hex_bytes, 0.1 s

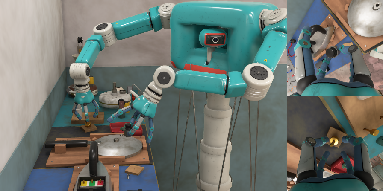R -251 552 1530, 7 99 15, 98 -10 19, 48, tips 0 -30 123, 31 0 123, 0 31 123, -31 0 123. L -47 461 1139, -53 85 -4, -10 -2 100, 21, tips 0 16 123, 75 0 122, 0 -19 122, -75 0 122. Base. Camera 617, 0 29 96, 100 0 0

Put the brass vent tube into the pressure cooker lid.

7EB7E982579888978E9F1800800800800800800800800800800800800800800800800800800F1C800800800800800800800800800800800800800800800
